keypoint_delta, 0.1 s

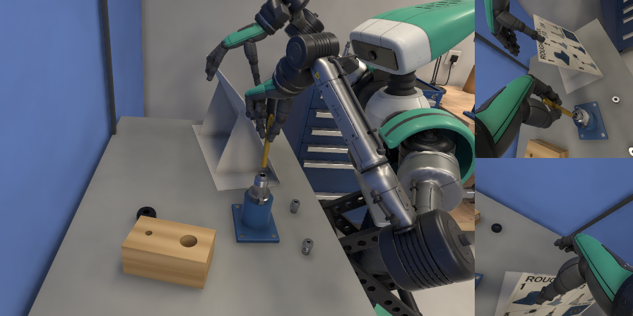R 19 241 807, 0 100 0, -100 0 9, 96, tips 15 -12 123, 21 106 124, 4 106 125, -13 107 122, -28 104 102. L 99 295 630, 0 100 0, 41 0 -91, 2, tips 15 -37 124, 24 -56 126, 6 -54 125, -11 -43 56, -22 -41 51. Base. Camera 1392, 6 50 87, 99 -11 0

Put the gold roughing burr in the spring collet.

R500500500 L501505494498501514502500506t502490497i498509497m501504498r500500500l500500500
